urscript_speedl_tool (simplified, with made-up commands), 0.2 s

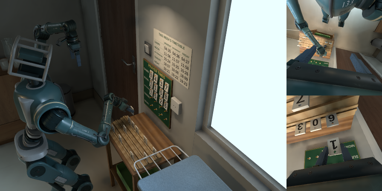R -108 1086 1467, 63 70 34, -47 0 88, 39. L -415 665 1397, 0 100 0, -50 0 86, 110. Camera 1930, -1 55 83, 100 2 0

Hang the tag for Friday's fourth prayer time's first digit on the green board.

right: speedl(in_tool([-0.226, -0.018, 0.079, 0.00, 0.00, 0.00]), a=5)
right: rq_move(186)
left: speedl(in_tool([0.000, 0.000, 0.000, 0.00, 0.00, 0.00]), a=5)
left: rq_move(0)
